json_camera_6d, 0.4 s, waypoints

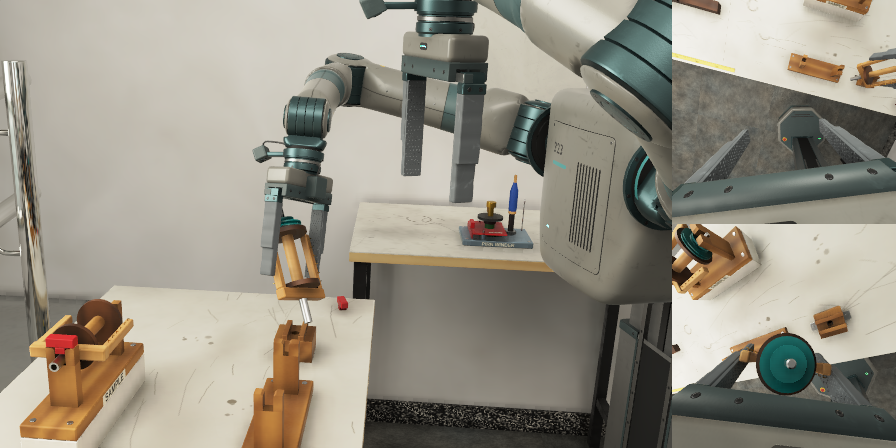R -76 77 1226, -11 99 -4, 56 10 82, 109. L 117 -55 863, -3 96 28, -30 -27 91, 128. Base. Camera 1461, 3 -96 -28
{"right": {"position": [-0.076, 0.077, 1.226], "rotation": [-0.820, -0.064, 0.568, 0.562, 0.096, 0.822], "gripper": 0.109}, "left": {"position": [0.117, -0.055, 0.863], "rotation": [-0.953, 0.059, -0.299, -0.303, -0.273, 0.913], "gripper": 0.128}, "base": [0.000, 0.000, 0.000]}

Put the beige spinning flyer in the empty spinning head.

{"right": {"position": [-0.076, 0.112, 1.176], "rotation": [-0.558, 0.290, 0.778, 0.830, 0.194, 0.523], "gripper": 0.101}, "left": {"position": [0.117, -0.055, 0.863], "rotation": [-0.953, 0.059, -0.298, -0.303, -0.273, 0.913], "gripper": 0.128}, "base": [0.000, 0.000, 0.000]}
